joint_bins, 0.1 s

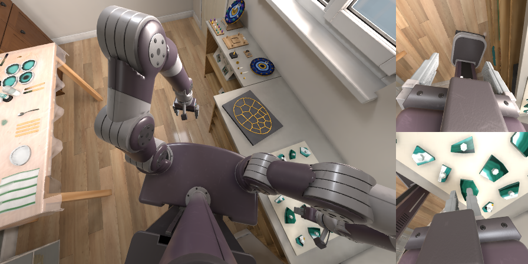R joints 110 34 25 111 2 12 -101, -46 -492 864, 2 2 -100, -18 -98 -2, 21. L joints -13 9 27 124 0 21 13, 326 125 965, 0 0 -100, 0 -100 0, 94. Torso joints 740. Base. Camera -5 7 1589, 36 6 -93, 17 -99 0

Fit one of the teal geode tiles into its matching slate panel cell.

132 135 128 121 129 128 122 56 128 128 128 128 128 128 128 255 128 128 128 128
